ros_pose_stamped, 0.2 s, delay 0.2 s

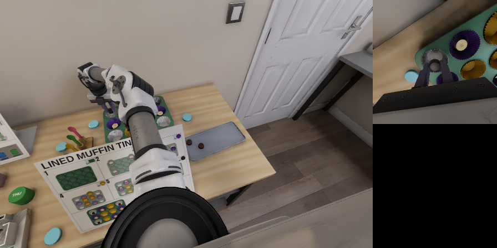R 899 205 61, 0 -1 -100, -20 -98 1, 27. Base. Head -16 52. Camera 242 -21 667, 59 -17 -79, -28 -96 0
pose: {position: {x: 0.8988, y: 0.2046, z: 0.0606}, orientation: {x: 0.995, y: -0.100, z: -0.002, w: 0.003}}
gripper: {position: 0.0266}
base: {forward: 0.0000, left: 0.0000, turn_left: 0.000}
head: {pan: -0.281, tilt: 0.908}

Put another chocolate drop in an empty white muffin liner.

pose: {position: {x: 0.9001, y: 0.2030, z: 0.0358}, orientation: {x: 0.995, y: -0.100, z: 0.003, w: -0.001}}
gripper: {position: 0.0244}
base: {forward: -0.0001, left: -0.0002, turn_left: 0.000}
